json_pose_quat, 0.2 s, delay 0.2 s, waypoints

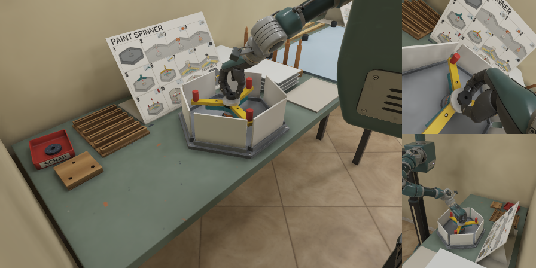R 445 -298 103, 0 2 -100, 97 -24 0, 25, tips 13 26 124, 24 67 125, 6 65 125, -10 41 58, -21 40 52. Base. Camera 69 386 529, 48 -64 -60, -82 -57 -5
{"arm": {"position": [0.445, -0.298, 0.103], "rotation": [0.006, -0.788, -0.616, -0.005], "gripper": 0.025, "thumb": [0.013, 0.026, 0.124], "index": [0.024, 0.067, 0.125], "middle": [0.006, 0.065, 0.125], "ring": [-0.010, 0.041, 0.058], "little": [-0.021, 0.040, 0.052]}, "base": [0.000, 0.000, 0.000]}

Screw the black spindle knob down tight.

{"arm": {"position": [0.446, -0.296, 0.103], "rotation": [0.004, -0.975, -0.220, 0.001], "gripper": 0.011, "thumb": [0.019, 0.054, 0.114], "index": [0.022, 0.054, 0.121], "middle": [0.005, 0.052, 0.120], "ring": [-0.010, 0.041, 0.057], "little": [-0.021, 0.041, 0.051]}, "base": [0.000, 0.000, 0.001]}
